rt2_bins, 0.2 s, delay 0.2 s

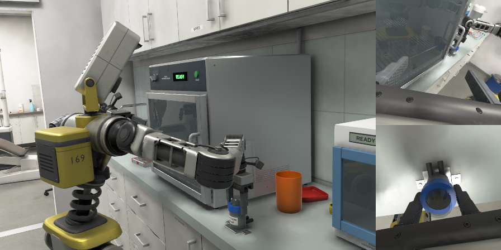R 304 -386 69, 0 0 -100, -26 -97 0, 57. L 323 139 310, 26 -91 -33, -95 -29 5, 110. Base. Camera -531 -997 499, 71 69 -15, 69 -72 -6

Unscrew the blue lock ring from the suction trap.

0 128 128 128 128 127 62 89 128 128 128 128 128 128 0 128 128 128
